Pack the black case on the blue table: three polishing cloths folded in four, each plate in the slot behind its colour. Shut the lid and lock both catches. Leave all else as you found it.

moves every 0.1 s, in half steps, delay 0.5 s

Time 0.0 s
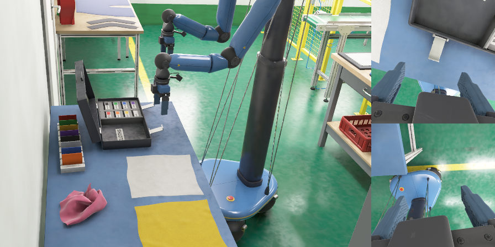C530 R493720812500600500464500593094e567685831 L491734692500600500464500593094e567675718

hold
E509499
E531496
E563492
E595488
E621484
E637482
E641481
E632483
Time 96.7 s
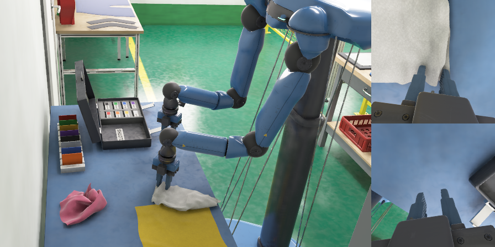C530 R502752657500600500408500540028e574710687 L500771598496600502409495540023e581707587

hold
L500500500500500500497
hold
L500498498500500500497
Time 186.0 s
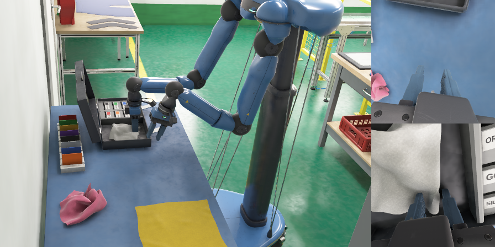C530 R462769703504600500486500599032e532714737 L485742641467594492592534520032e576722649

R501500494500500500497
R501500494
R501500494500500500497
hold
R501500496500500500497
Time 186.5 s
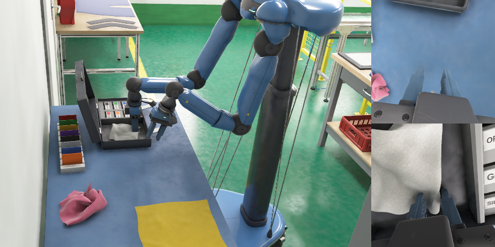C530 R462769702504600500486500599029e531714737 L485742641467594492592534520032e576722649

hold
R500500500500500500497
hold
R500500500500500500497
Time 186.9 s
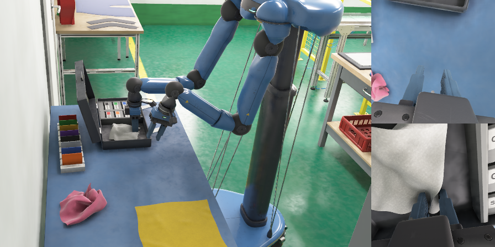C530 R462769701504600500486500599023e531714737 L485742641467594492592534520032e576722649

hold
R502500500500500500497
hold
R500500500502500500497
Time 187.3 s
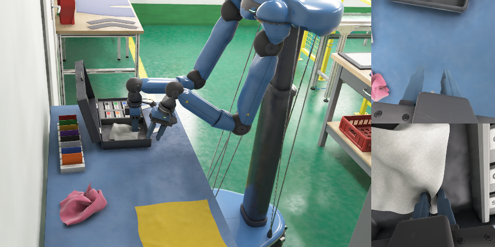C530 R462769701504600500486501599017e531714736 L485742641467594492592534520032e576722649

hold
R500500500499500504497
R500500500498500508500
R500500500499500506497
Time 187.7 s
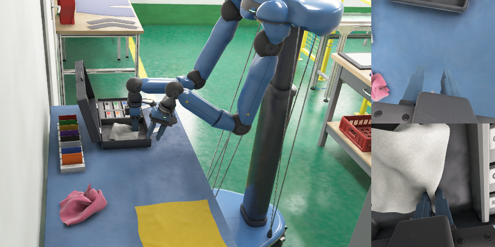C530 R462769701504600500486501599012e531714736 L485742641467594492592534520032e576722649

R500498500500500502497
R497490497500500502497
R491482496499500506497
R485468493498500510497
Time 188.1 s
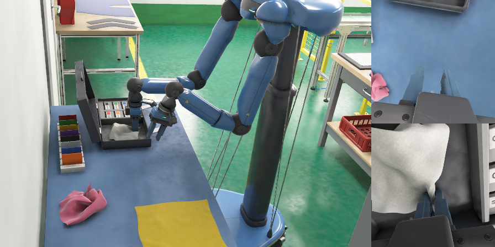C530 R462769701502600500486500599011e532714737 L485742641467594492592534520032e576722649

R481458492497500512500
R476446490496500516500
R472438487496500518500
R472442487496500518500
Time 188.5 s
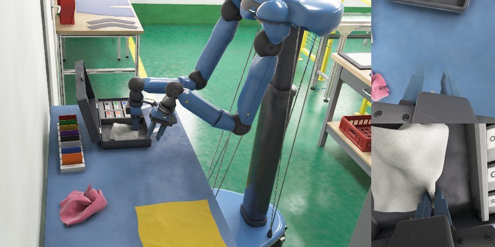C530 R462768700499600500486500599010e533715737 L485742641467594492592534520032e576722649

R478454491497500514500
R489474495498500508500
hold
hold
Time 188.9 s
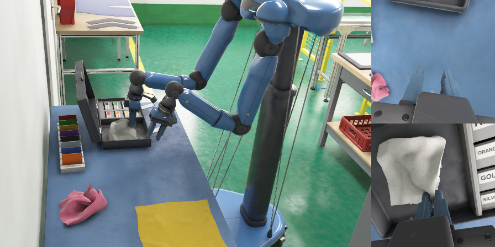C530 R457757698488599497486501599010e533715737 L485742641467594492592534520032e576722649

hold
hold
hold
R500500500
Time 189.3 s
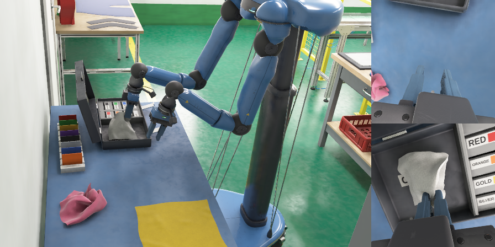C530 R453749696480598495486502599010e532714736 L485742641467594492592534520032e576722649

hold
hold
hold
R500496500
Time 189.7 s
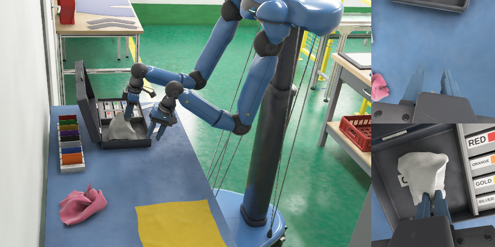C530 R453749696480598495486502599010e533714736 L485742641467594492592534520032e576722649

R497484497499500504500
R495470495498500510500
R492454492496500516500
R490442490496500519500
R490438490496500519500
R488438489496500519500
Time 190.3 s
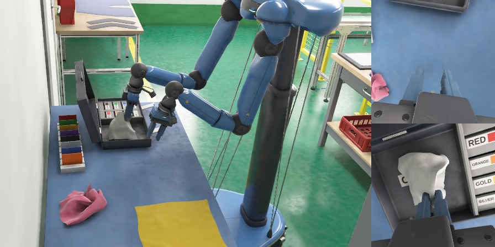C530 R453748696479598495486502599010e532714736 L485742641467594492592534520032e576722649

R488436489496500519500
R490436490496500519500
R494438490496500519500
R497438493496502519500
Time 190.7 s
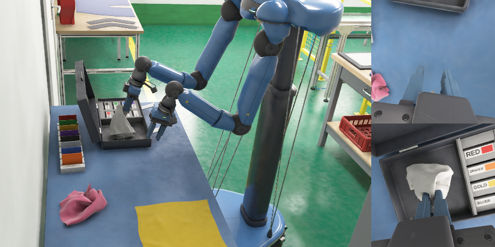C530 R451736694466594492486503599010e534714735 L485742641467594492592534520032e576722649

R501436494496500519500
R505436495497500520500
R507436497496500519500
R507436497496500519500
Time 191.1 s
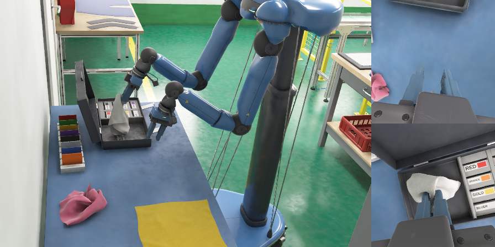C530 R449723692454588489485505599010e534714734 L485742641467594492592534520032e576722649

R507438495496500518500
R505438495496500518500
R505448497496500516500
R504462499497500512500
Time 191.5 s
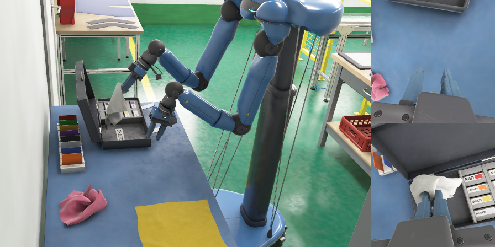C530 R449709691441579487485505599009e534714733 L485742641467594492592534520032e576722649

R502480498
R500494500
hold
hold
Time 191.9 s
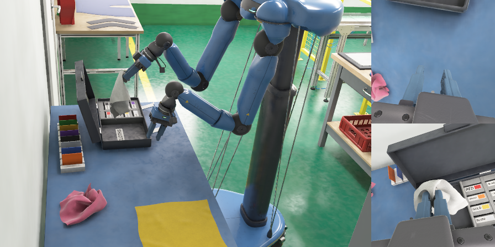C530 R450695690430570484484507598009e535714731 L485742641467594492592534520032e576722649

hold
R500498500 L502498500
R500488500e502490500 L502488500e502488500
R500470500e502472500 L500472500e502472500
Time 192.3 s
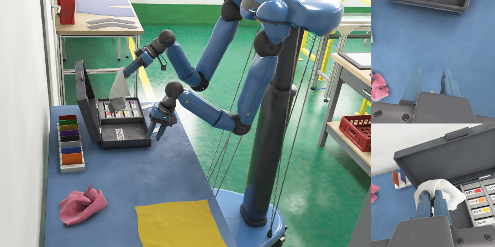C530 R451692690428567483484507598009e535713730 L485742641467594492592534520032e576722649

R502458500e500460500 L500458500e500460500
R502454500e500458498 L500454500e500458500
R500456500e502458500 L500456500e502458500
R500468500e503466503 L500468500e504464499
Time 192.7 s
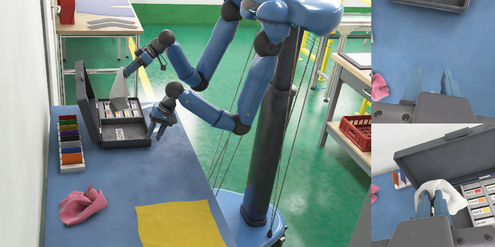C530 R451691690428567483484507598009e534713730 L485741641467594492592534520032e576722649

hold
R500498500
L500498500
hold
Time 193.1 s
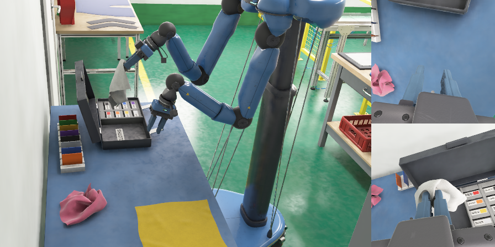C530 R451682690428567483484507598009e534705730 L485732641467594492592534520032e576714649

hold
hold
hold
hold
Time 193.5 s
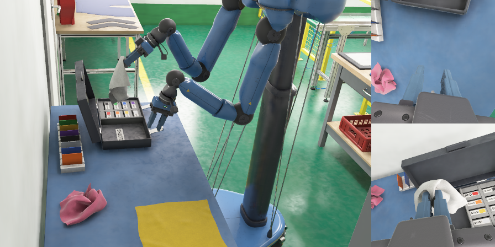C530 R451679690428567483484507598009e534701730 L485729641467594492592534520032e576709649

hold
hold
hold
B500505500
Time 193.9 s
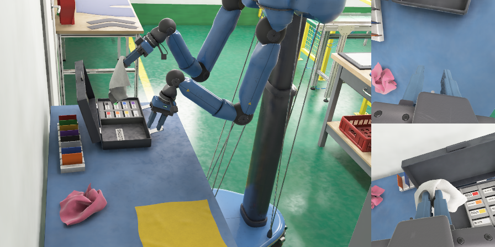C530 R451679690428567483484507598009e534701730 L485729641467594492592534520032e576709649

B500514500
B500525500
B500535500
B500542500
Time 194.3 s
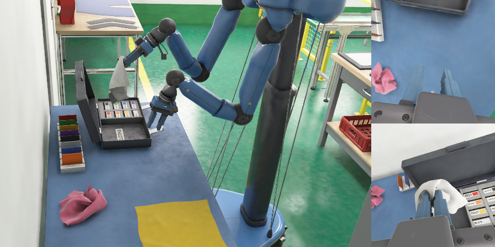C530 R451679690428567483484507598009e534701730 L485729641467594492592534520032e576709649

B500548500
B500552500
B500554500
B500553500
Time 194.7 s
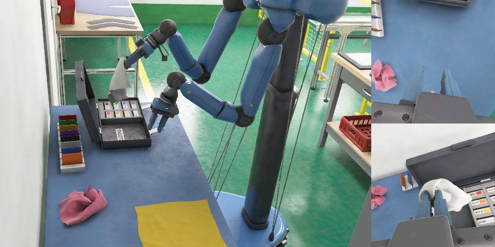C530 R452679684428567483484507598009e536701725 L487729635467594492592534520032e577709643

B500551500
B500547500
B500541500
B500533500
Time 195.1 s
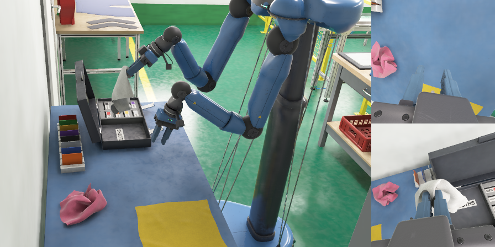C530 R458679658428567483484507598009e542701698 L492729609467594492592534520032e583709616

B500523500
B500513500
hold
hold
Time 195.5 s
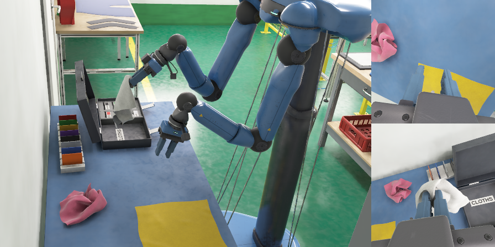C530 R462679638428567484484507598009e545701682 L497729590467594492592534520032e587709600

hold
hold
hold
hold
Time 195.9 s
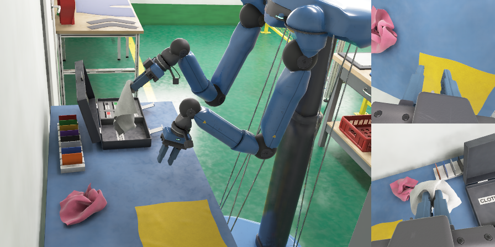C530 R464679630428567484484506598009e548701671 L499729581467594493592534520032e589709589

hold
R500500498 L500500498
R506504485506494501500 L507504487498502500500
R512510464512488501500 L513510470498506500500
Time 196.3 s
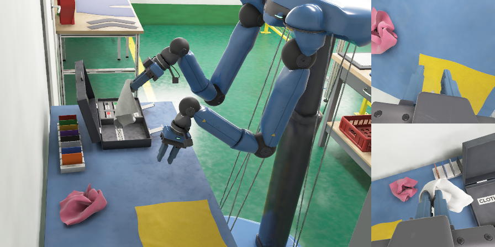C530 R464679631428567483484507598009e548701671 L498729582467594492592534520032e589709589

R520516439518484502500 L520516449498508500500
R524518423522480503500 L525520436498508500500
R525520419524478501500 L528522431498510500500
R524520421524478501500 L528520433496510501500
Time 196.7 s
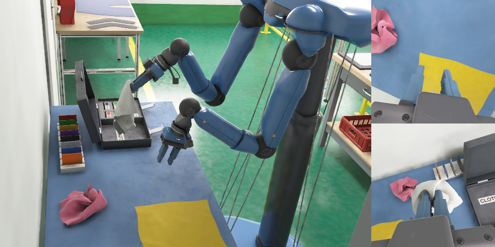C530 R464679630428567483483506598009e548701671 L499729581467594492592534520032e590709589

R524520421524478503497 L525520434496510501500
R525520426522478503500 L525520438496510499500
R520516439518480502500 L522518448496508499500
R515512454514486501500 L515512460496506499500
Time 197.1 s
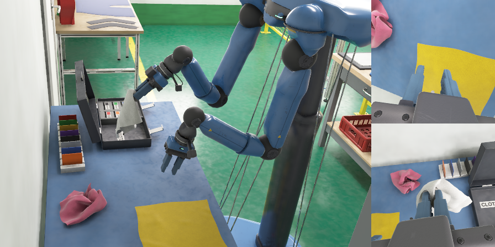C530 R469683616429569484470491595009e550700666 L503733570467594493593534514032e594710588

R508506475508492502500 L509506479
hold
hold
hold
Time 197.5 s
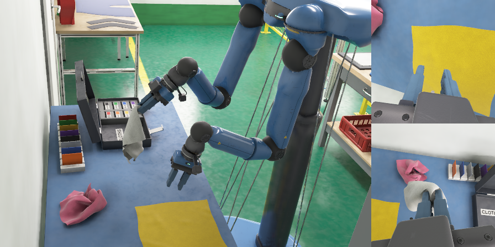C530 R474688599431570485455474586009e552697658 L509738555467594493594534506032e598710588

hold
hold
L500500498
hold
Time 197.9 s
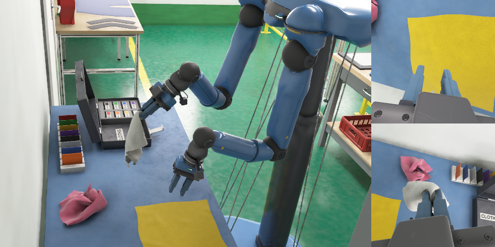C530 R475689594431570485451469582008e552696655 L511739551467594493594534503032e599710587

hold
hold
hold
hold
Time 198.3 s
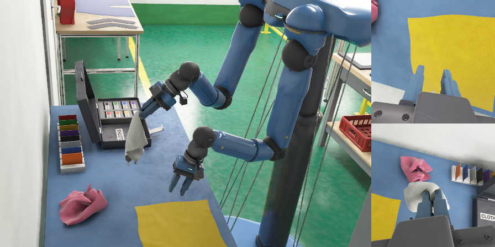C530 R475689594431570484451470582008e552696655 L511739551467594493594534503032e599710587

hold
hold
hold
hold
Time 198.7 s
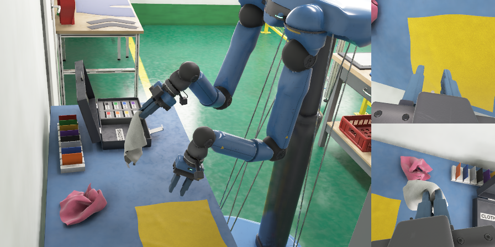C530 R475689594431570484451470582008e552696655 L510739551467594493594534503032e599710587

hold
hold
hold
hold
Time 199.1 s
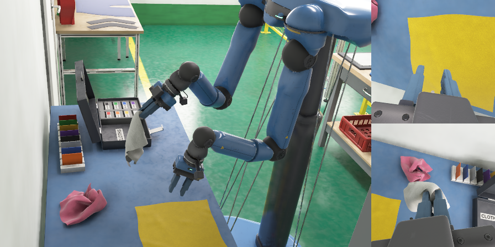C530 R475689594431570484451470582008e552696655 L510739551467594493594534503032e599710587

hold
hold
hold
hold
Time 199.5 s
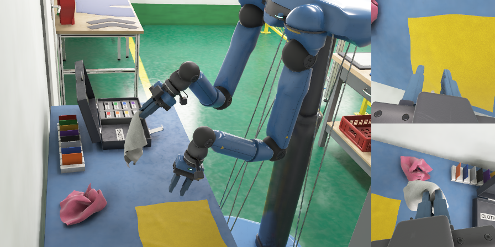C530 R475689594431570484451470582008e552696655 L510739551467594493594534503032e599710587

hold
hold
hold
hold
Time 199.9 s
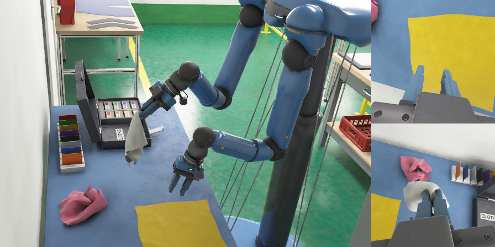C530 R475689594431570484451470582008e552696655 L510739551467594493594534503032e599710587

hold
hold
hold
hold
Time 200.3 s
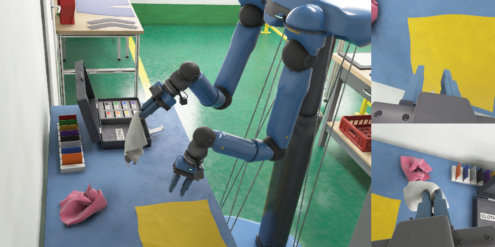C530 R475689594431570484451470582008e552696655 L510739551467594493594534503032e599710587

hold
hold
hold
hold
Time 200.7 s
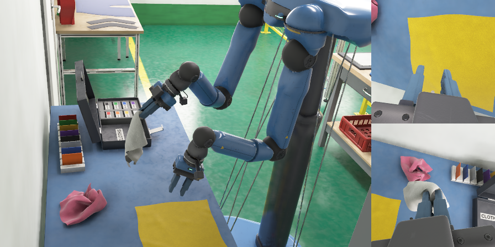C530 R475689594431570484451470582008e552696655 L510739551467594493594534503032e599710587

hold
R500514498504496499500
R499530494511490496500
R497546493517484496500
R498552498519480496500
R509552514517482496500
R519546533513486495500
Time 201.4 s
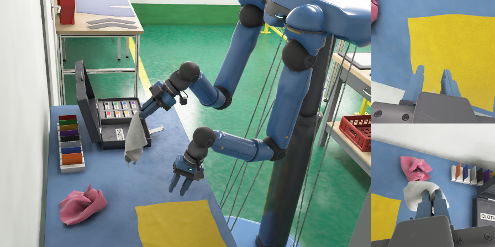C530 R475689594431571484450469581008e552696655 L510739551467594493594534503032e599710587

R524542540511486496500
R524540540511486496500
R521542542512490494500
R522542540510492494500
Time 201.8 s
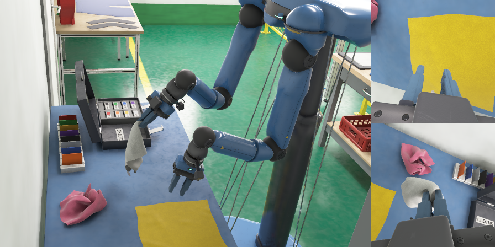C530 R475700594435575486440461570009e553697657 L510739551467594493594533503032e599710587

R524542538505496495500
R524542540503498495500
R524542540504498493500
R526542541504498493500
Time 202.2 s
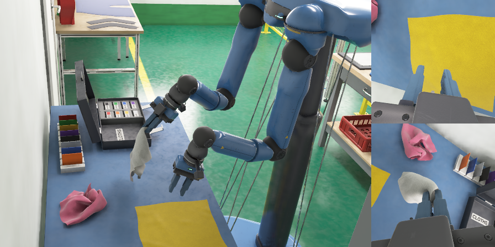C530 R480710602439578486432458559009e557702665 L511739551467594493594534503032e599710587

R526542541502500492500
R524542540502500492500
R524542540503498495500
R524542538503498495500
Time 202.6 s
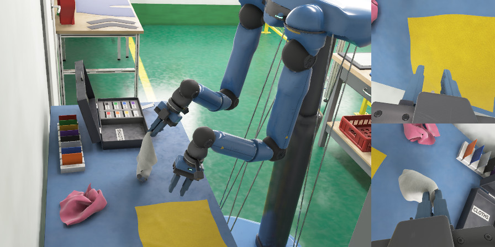C530 R485719611443582487428458555009e563706673 L510739551467594493594533503032e599710587

R524542538504498493500
R524542540502498492500
R524540540501498494500
R524540540499498494500
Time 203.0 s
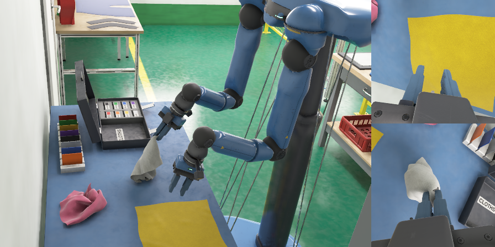C530 R490729620448585488425462554009e569709682 L510739551467594493594534503032e599710587

R524540540495500493500
R524540540492500492500
R524540540490498491500
R524538540490498491500
